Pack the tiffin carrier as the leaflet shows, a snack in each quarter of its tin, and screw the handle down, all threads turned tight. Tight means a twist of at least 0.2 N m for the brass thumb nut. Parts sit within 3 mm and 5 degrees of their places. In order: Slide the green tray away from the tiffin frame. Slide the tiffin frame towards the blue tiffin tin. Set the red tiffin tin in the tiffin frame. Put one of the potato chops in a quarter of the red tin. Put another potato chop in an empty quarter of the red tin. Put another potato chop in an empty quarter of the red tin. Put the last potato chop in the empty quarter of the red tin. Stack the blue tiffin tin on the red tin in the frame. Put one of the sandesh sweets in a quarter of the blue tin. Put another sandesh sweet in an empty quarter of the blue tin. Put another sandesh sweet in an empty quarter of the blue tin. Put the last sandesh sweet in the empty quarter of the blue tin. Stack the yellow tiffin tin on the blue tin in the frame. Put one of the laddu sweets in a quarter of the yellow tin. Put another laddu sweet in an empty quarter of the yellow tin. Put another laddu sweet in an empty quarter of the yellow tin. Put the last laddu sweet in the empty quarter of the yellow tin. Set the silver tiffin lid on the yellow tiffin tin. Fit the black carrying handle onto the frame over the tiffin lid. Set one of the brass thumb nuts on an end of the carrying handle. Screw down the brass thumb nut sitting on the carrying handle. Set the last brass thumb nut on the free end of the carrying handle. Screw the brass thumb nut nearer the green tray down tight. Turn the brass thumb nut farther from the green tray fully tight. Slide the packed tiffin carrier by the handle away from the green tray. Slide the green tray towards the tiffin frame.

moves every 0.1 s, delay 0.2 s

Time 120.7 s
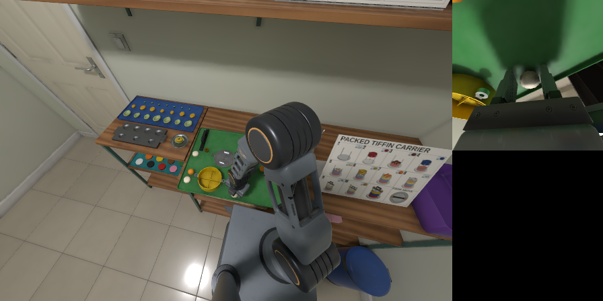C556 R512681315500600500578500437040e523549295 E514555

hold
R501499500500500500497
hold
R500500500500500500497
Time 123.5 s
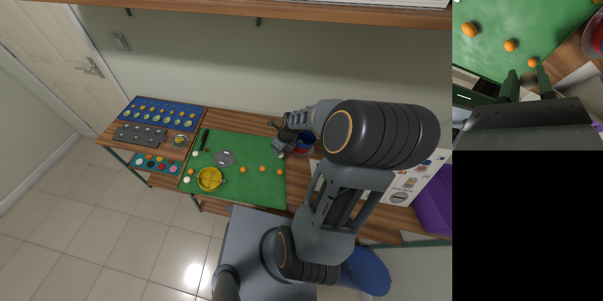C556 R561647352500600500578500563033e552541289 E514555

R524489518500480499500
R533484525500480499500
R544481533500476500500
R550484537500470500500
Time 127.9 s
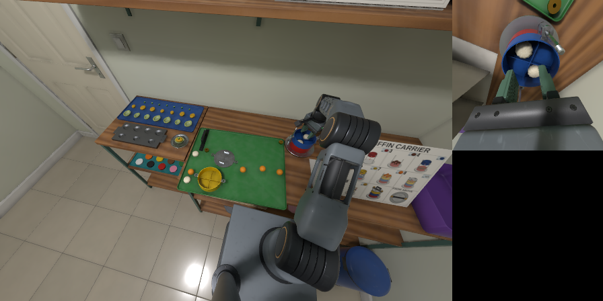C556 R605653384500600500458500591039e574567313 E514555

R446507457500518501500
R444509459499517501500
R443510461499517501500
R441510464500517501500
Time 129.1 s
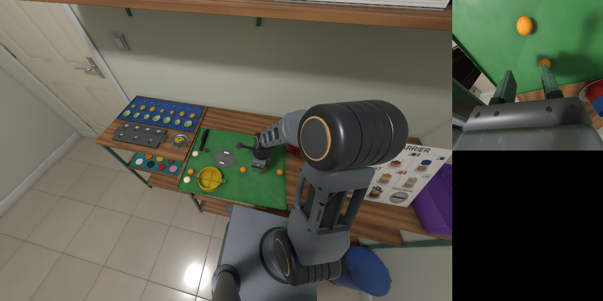C556 R532659338500600500533499595046e541540288 E514555

R431509488500517501500
R431509491500517501500
R430509494500518501500
R429509496500519501500
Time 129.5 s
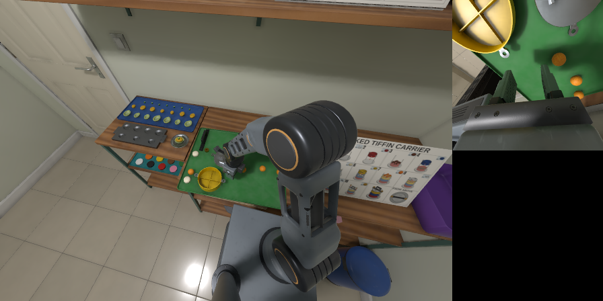C556 R504663331501600500555499583046e527543288 E514555

R429509498499519501500
R431508499499517501500
R437508501500514501500
R447507502500510501500
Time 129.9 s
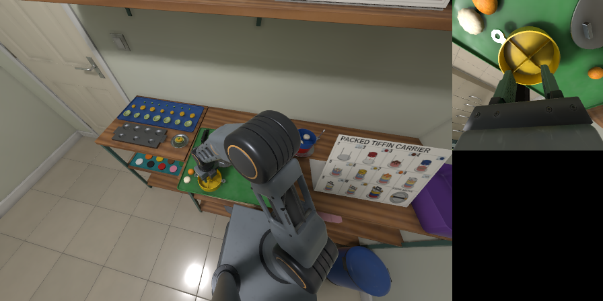C556 R475667329501600500575499566046e512551290 E514555

R463505503500507501500
R477503502500504501500
R488501501500502501500
hold
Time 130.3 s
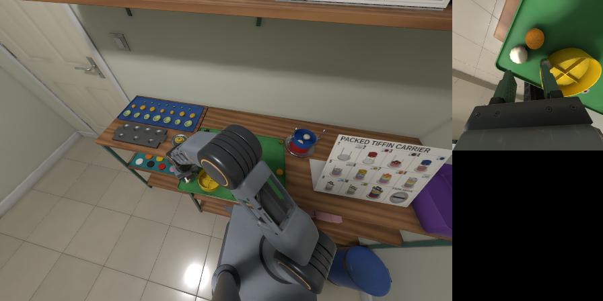C556 R453670329501600500585499553046e501560291 E514555

hold
hold
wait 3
R500507499
R501514498
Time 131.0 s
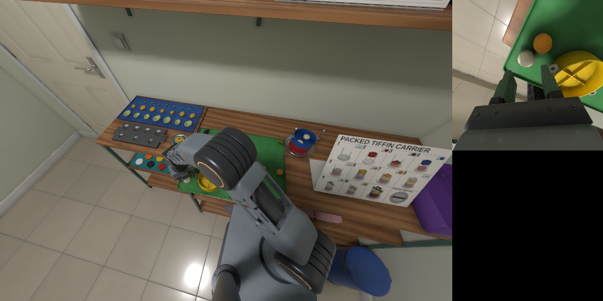C556 R450670329500600500586500551046e499561291 E514555

R501520497
R500522498500500500497
R500519499
R500514499
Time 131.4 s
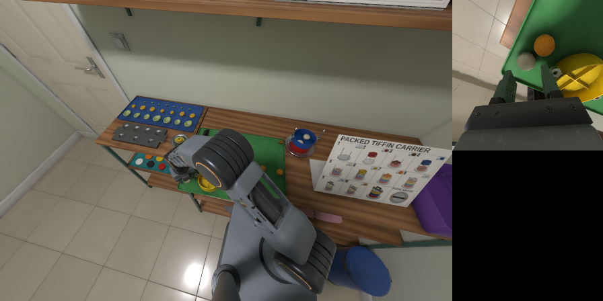C556 R450675329500600500586500551046e497564292 E514555

R500507500500500500497
hold
R500500500501500500497
hold
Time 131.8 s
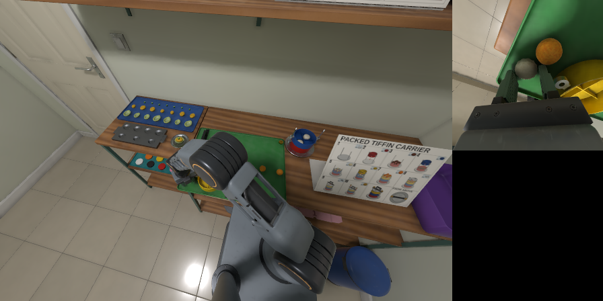C556 R450681328500600499586500551040e495568294 E514555

R500500500500500500497
hold
R500500500500500500497
hold
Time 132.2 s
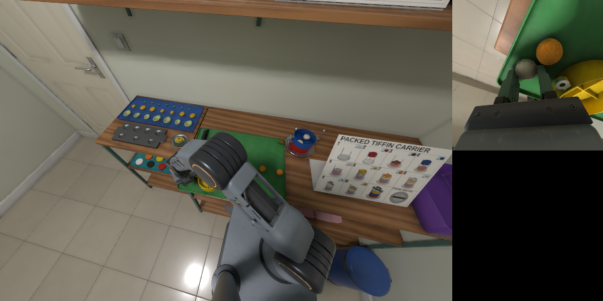C556 R450681328500600500586500551035e495568294 E514555

R500500500500500500497
R500500500500500500497
hold
R500500500500500500497
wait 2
R501490500
R503479501
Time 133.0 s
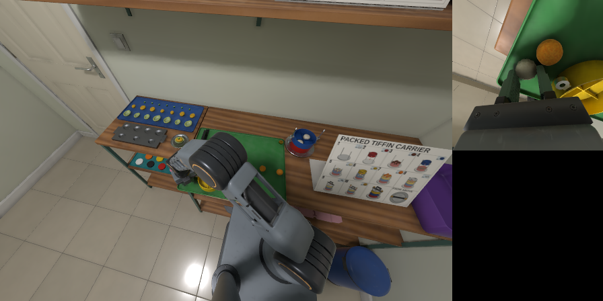C556 R450681328500600500586500551033e495568294 E514555

R511471504
R523469509500499500500
R540473516500498500500
R554480521500497500500
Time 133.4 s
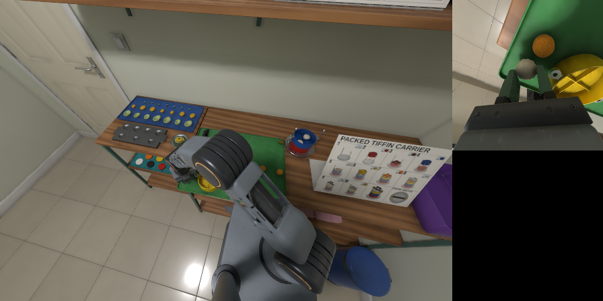C556 R452674329500600500586500551033e499563292 E514555

R561485524500496500500
R563487526500496500500
R563487526500496499500
R563487525500496499500
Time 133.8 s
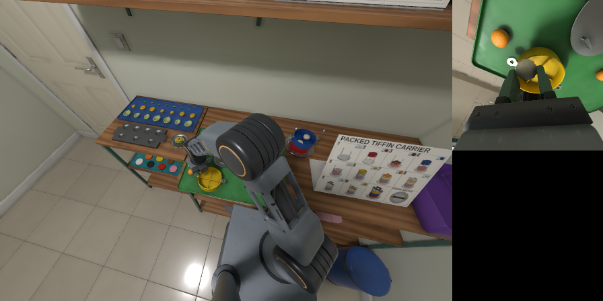C556 R472664337499600500584500555033e512553293 E514555

R563487525500496499500
R564486525500496499500
R564486526500496499500
R564486526500496499500
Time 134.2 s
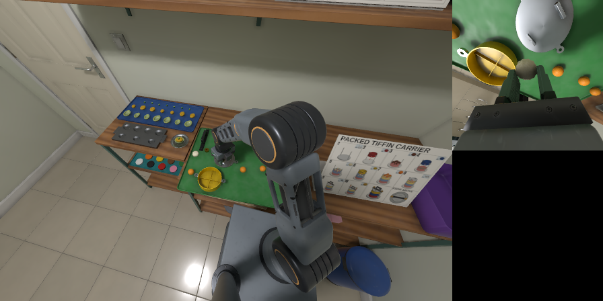C556 R498659348499600500580501560033e526548295 E514555

R563486526500497499500
R563486526500497499500
R563487526500496499500
R564487526500496499500
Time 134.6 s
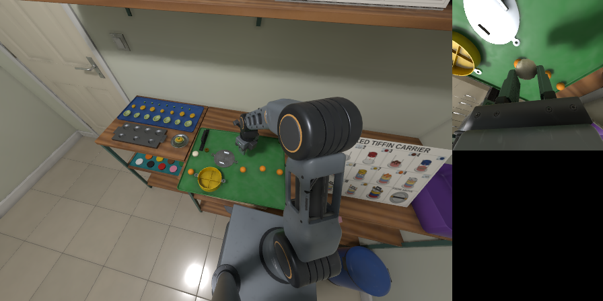C556 R525653359499600500577501564033e538546297 E514555

R564486526500496499500
R564486526501496499500
R563486526501496499500
R562486525500497499500
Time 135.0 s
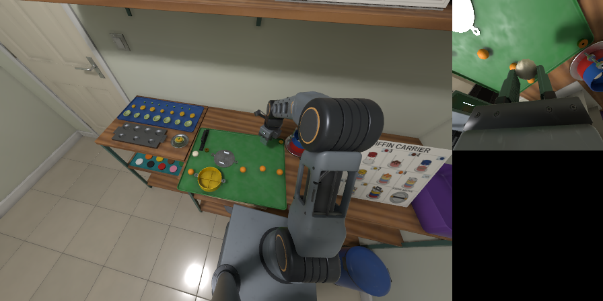C556 R552647370500600499573501568033e549548301 E514555

R560487525500497500500
R556489523500496500500
R548492519
R540496516500498499500
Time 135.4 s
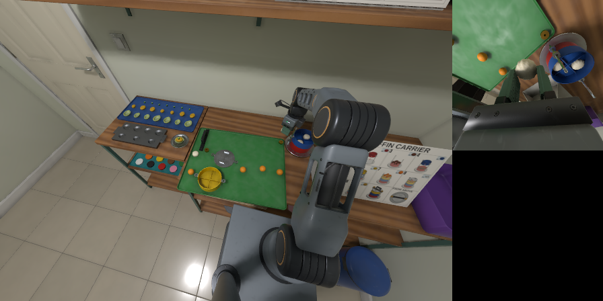C556 R578641381500600500570501572033e560554306 E514555

R539501516500498499500
R540505517500498499500
R532506513501498500500
R519505508
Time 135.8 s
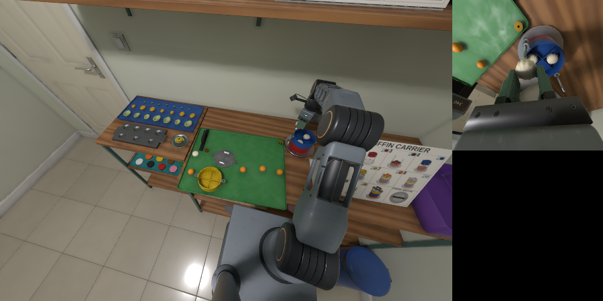C556 R596639389500600499567501575033e569564312 E514555

R508502504
hold
R500500500
hold
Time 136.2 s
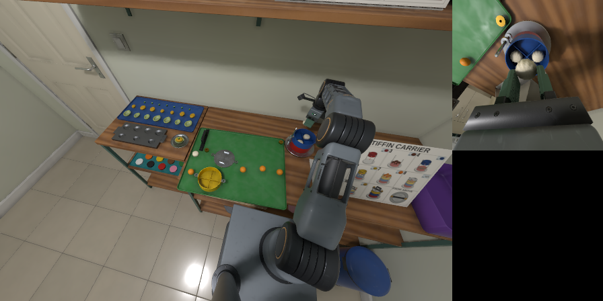C556 R606641393500600500565500576033e574572316 E514555

hold
hold
R500510500
R500522500
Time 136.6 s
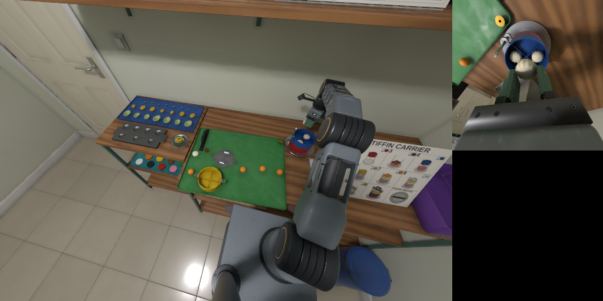C556 R606641393500600500565500576033e574572316 E514555

R500535501
R500541501
R500539500
R500532500
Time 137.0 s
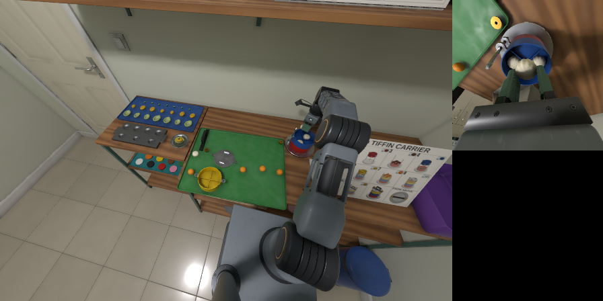C556 R606652393500600500565500576033e575575317 E514555

R500523500
R500517500500500500506
R500509500
R500504500
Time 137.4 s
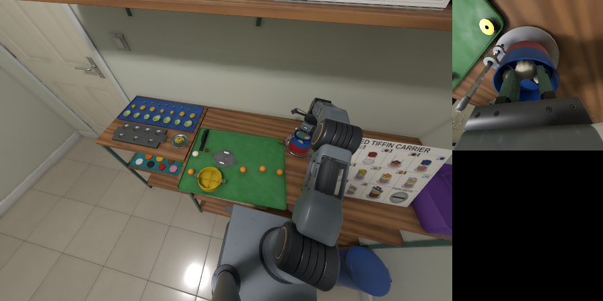C556 R606664393500600500565500576033e576581320 E514555

hold
hold
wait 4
R500491500
R500480500
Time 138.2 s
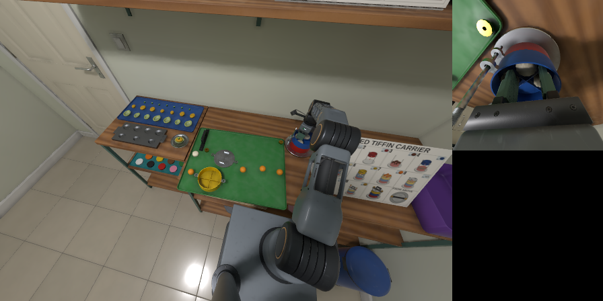C556 R606666393500600500565500576039e576583320 E514555

R498465499
R495456499500499500507
R493456499
R491463498
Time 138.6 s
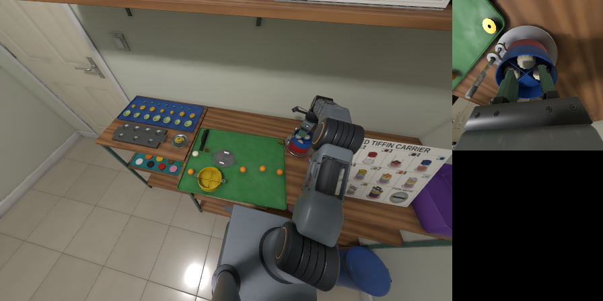C556 R605658393500600500565500576039e575578319 E514555

R484477497499499500500
R474488496499497500500
R458497495500495500500
R446500494500494501500
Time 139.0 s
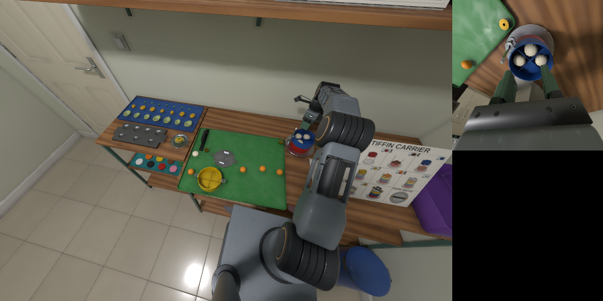C556 R601643392500600500564500577046e572570315 E514555

R440504493500496501500
R440508492500497501500
R439512492500495501500
R437513492500491501500
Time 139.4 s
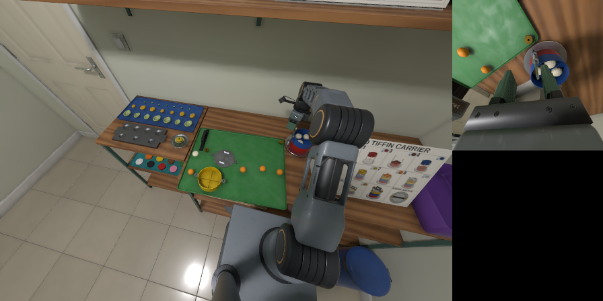C556 R580642389499600500559500581046e562561312 E514555

R437514492500491501500
R438513492501493501500
R437514492501493501500
R437514492500493501500
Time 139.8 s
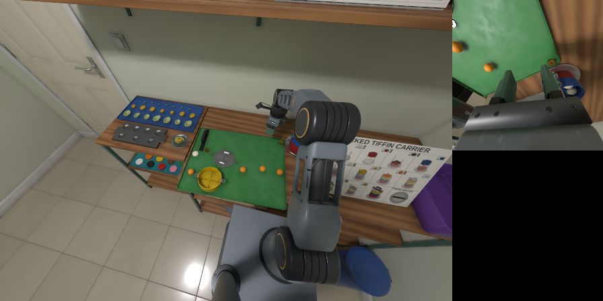C556 R554648386499600500550501586046e551557310 E514555

R437514492500494501500
R437513492500494501500
R437513492500493501500
R437513492500493501500
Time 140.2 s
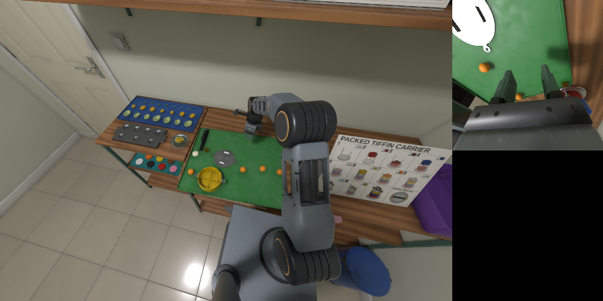C556 R527654382498600501542500591046e539558310 E514555

R437514492500494501500
R437513492501494502500
R437513492501494502500
R437513492500493501500
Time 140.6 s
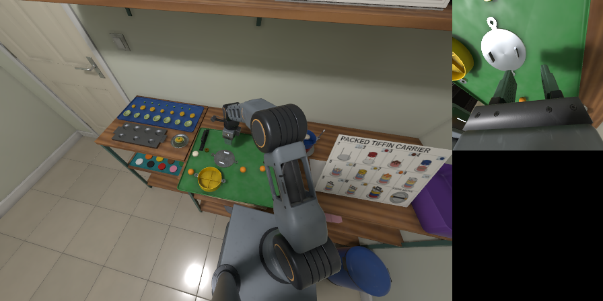C556 R500659378497600500533500595046e526562311 E514555

R437514492500493501500
R439513492500494501500
R447511493501495501500
R456509495501495501500
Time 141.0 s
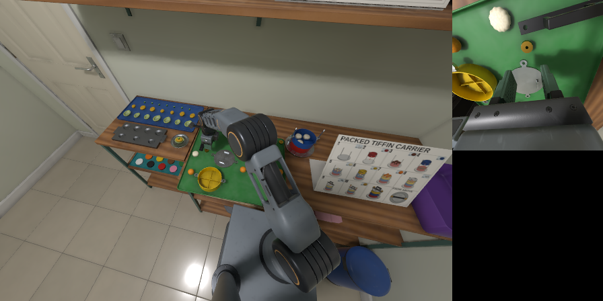C556 R473665374496600501523500597046e513571312 E514555

R470506497
R482504498500498501500
R492501499
hold
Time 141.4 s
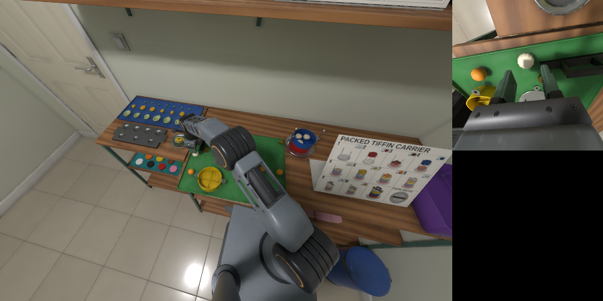C556 R454669372495600501517500599046e503581311 E514555

hold
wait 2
R500500500
hold
hold
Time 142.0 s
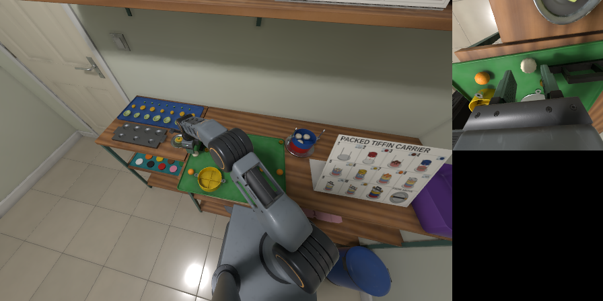C556 R452670371495600501516500599046e502582311 E514555

R500507500
R499514501
R499520501
R499522500500500500497
R499519500
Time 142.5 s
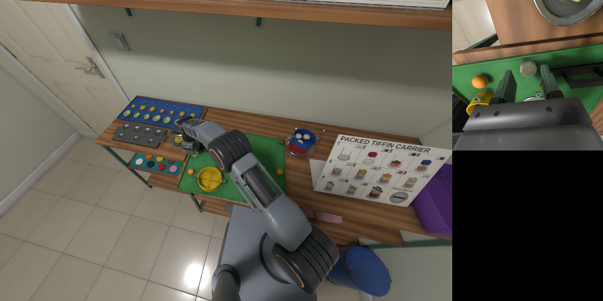C556 R451674372495600501516500599046e502584311 E514555

R500514500
R500507500
hold
R500500500500500500497
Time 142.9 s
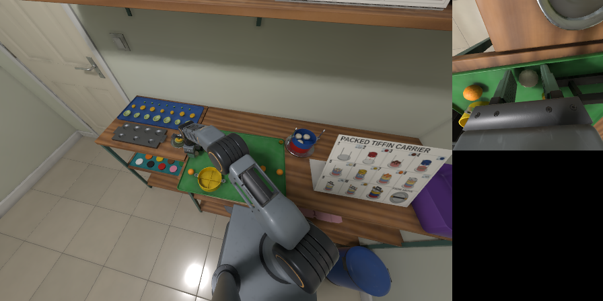C556 R451681371495600501516500599043e501590313 E514555

hold
R500500500500500500497
hold
R500500500500500500497
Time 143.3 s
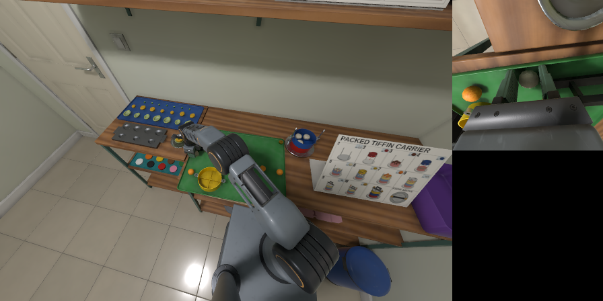C556 R451681371495600501516500599037e500590313 E514555

hold
R501500500500500500497
hold
R500500500500500500497
R500498500
R502491500500500500497
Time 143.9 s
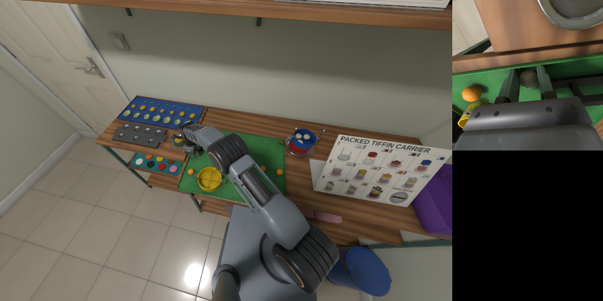C556 R451681371495600501516500599034e500590313 E514555

R504483500
R509482500
R515486501500501500497
R521490501500502500500
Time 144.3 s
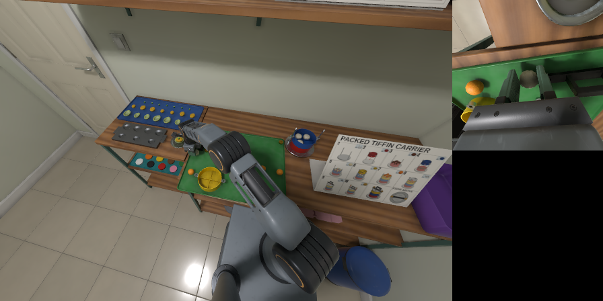C556 R452677372495600501516500599033e501587312 E514555

R527491502500503500500
R541488503499505499500
R555485504499506499500
R563482504500506499500
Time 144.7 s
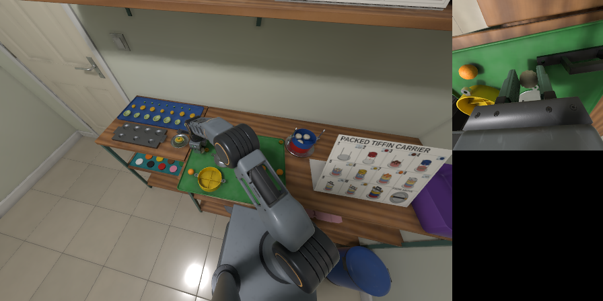C556 R462672372495600501519500598033e506579312 E514555

R565482504500506499500
R565482504499506499500
R565482505499507499500
R566481505500507499500
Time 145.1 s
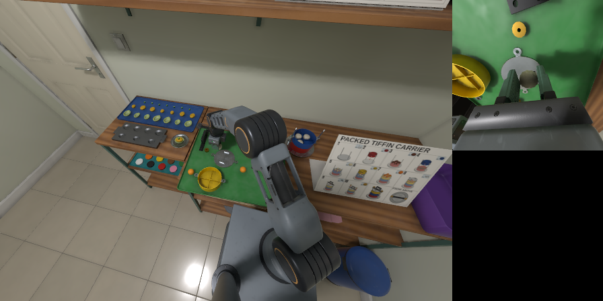C556 R489665374496600501528500596033e519566311 E514555

R566481504500506499500
R565482504499506499500
R565482505499506499500
R566482505500507499500
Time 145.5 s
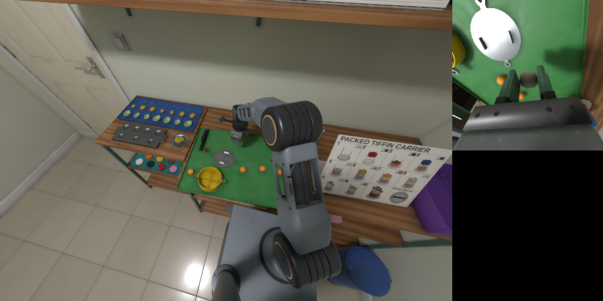C556 R516657376496600501537500593033e533557309 E514555

R566482504500507498500
R565481504499506498500
R564481505499506499500
R565481505500507499500
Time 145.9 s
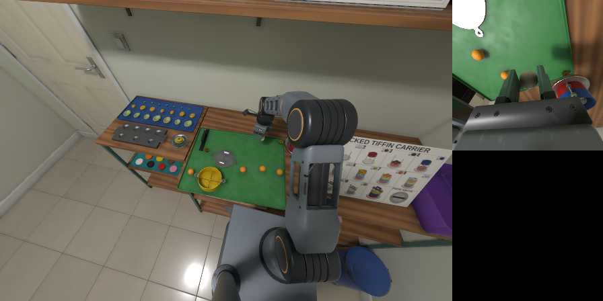C556 R544649378498600501546500589033e545553307 E514555

R565482505500507499500
R565482505500506499500
R565482504500506499500
R563482504499507499500
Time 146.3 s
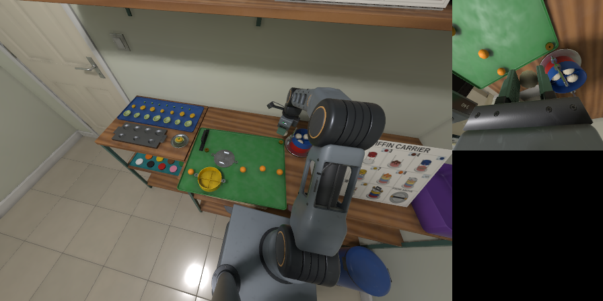C556 R572641381498600500554501584033e557553305 E514555

R559484504499508499500
R549489503
R539495502500502499500
R530507502500502499500
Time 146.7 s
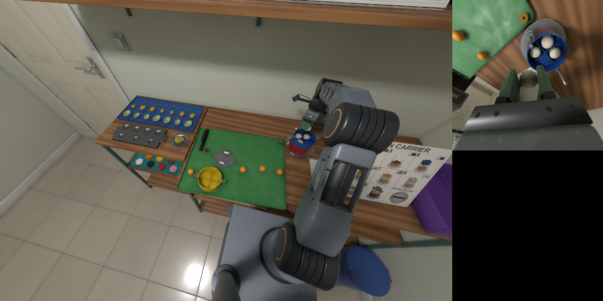C556 R598634383499600500563501578033e568557307 E514555

R524518502500502499500
R517520502
R510515501501501500500
R504508501
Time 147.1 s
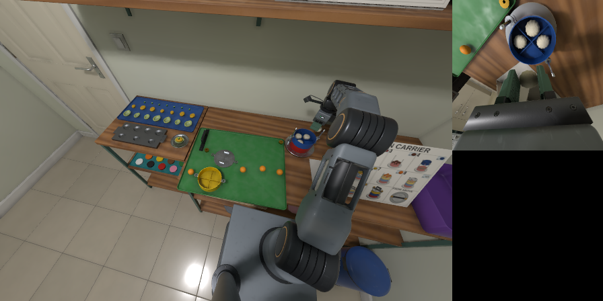C556 R610638383500600499564501576033e574563309 E514555

hold
R500500500500500499500
hold
hold
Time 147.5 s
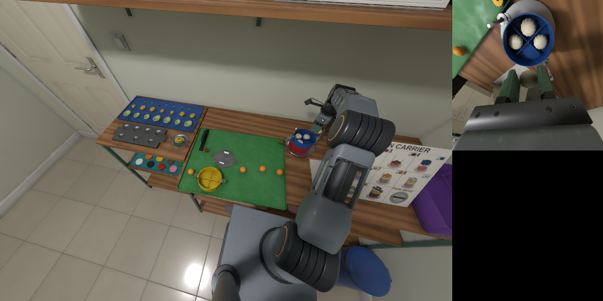C556 R612641384500600500565500576033e576566311 E514555

hold
R500509501
R499521501
R499535501
R500542500
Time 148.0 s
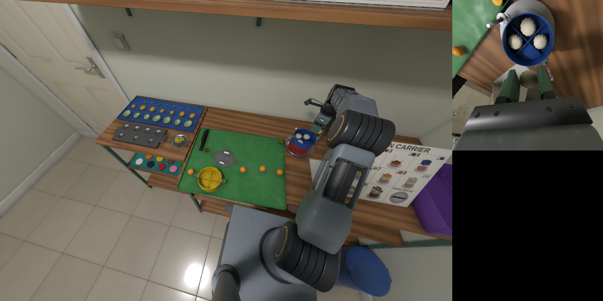C556 R612642384500600500565500576033e576566311 E514555

R500539500
R500531500
R500523500
R500517500500500500506
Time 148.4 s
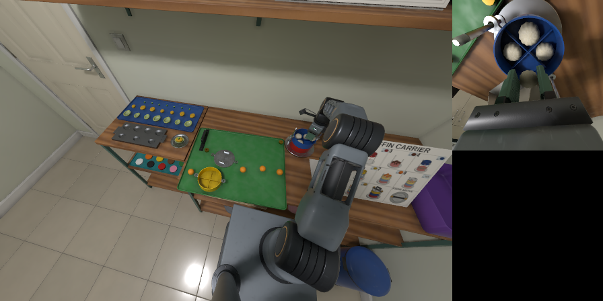C556 R611658384500600500565500576033e578572314 E514555

R501509500
R500503500
R500500500
hold
